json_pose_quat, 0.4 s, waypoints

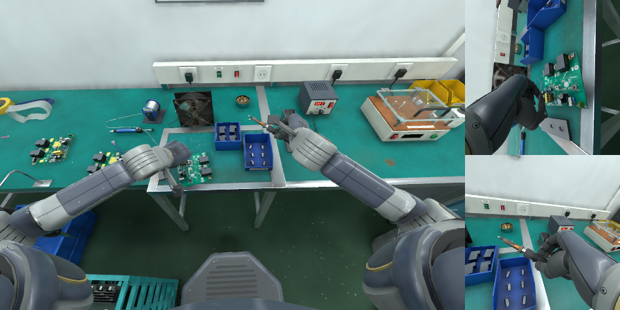R 516 -177 152, 43 27 -86, 81 -53 24, 12, tips 15 34 124, 21 61 125, 5 59 125, -12 57 122, -27 57 109. L 472 183 52, 28 37 -89, -70 71 7, 0, tips 16 -42 107, 19 -51 108, 6 -44 65, -10 -42 57, -21 -41 52. Base. Head -2 54. Camera 106 -3 606, 58 -2 -81, -4 -100 0
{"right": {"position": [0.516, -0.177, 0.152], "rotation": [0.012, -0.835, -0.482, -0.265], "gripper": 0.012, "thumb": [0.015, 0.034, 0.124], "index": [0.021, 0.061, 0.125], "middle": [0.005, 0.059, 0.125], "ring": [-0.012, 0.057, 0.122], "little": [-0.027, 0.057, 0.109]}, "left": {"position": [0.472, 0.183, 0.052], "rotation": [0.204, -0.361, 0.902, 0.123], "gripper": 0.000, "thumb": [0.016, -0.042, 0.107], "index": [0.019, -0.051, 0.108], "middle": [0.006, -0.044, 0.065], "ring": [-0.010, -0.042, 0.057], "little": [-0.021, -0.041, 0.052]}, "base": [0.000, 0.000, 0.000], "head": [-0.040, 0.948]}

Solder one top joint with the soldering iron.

{"right": {"position": [0.538, -0.218, 0.151], "rotation": [0.127, -0.906, -0.311, -0.256], "gripper": 0.000, "thumb": [0.011, 0.062, 0.112], "index": [0.021, 0.054, 0.122], "middle": [0.005, 0.045, 0.117], "ring": [-0.011, 0.052, 0.120]}, "left": {"position": [0.472, 0.183, 0.053], "thumb": [0.018, -0.047, 0.104], "index": [0.019, -0.047, 0.105], "little": [-0.021, -0.040, 0.053]}}
